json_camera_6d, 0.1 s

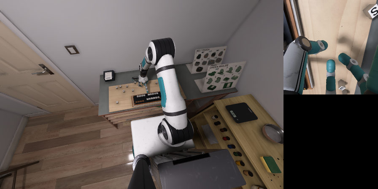R 7 -107 1029, -5 50 86, 70 -60 39, 30, tips 0 -23 147, 113 -36 129, 14 19 146, -13 18 147, -109 -35 133. Base. Head -10 60. Camera 1747, 0 -50 -87
{"arm": {"position": [0.007, -0.107, 1.029], "rotation": [-0.712, -0.624, 0.322, 0.700, -0.598, 0.390], "gripper": 0.030, "thumb": [0.000, -0.023, 0.147], "index": [0.113, -0.036, 0.129], "middle": [0.014, 0.019, 0.146], "ring": [-0.013, 0.018, 0.147], "little": [-0.109, -0.035, 0.133]}, "base": [0.000, 0.000, 0.000], "head": [-0.175, 1.046]}

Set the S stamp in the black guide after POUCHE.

{"arm": {"position": [-0.040, -0.139, 1.049], "rotation": [-0.596, -0.703, 0.388, 0.802, -0.508, 0.314], "gripper": 0.030, "thumb": [0.000, -0.023, 0.147], "index": [0.113, -0.036, 0.129], "middle": [0.014, 0.019, 0.146], "ring": [-0.013, 0.019, 0.147], "little": [-0.113, -0.037, 0.129]}, "base": [0.000, 0.000, 0.000], "head": [-0.177, 1.046]}
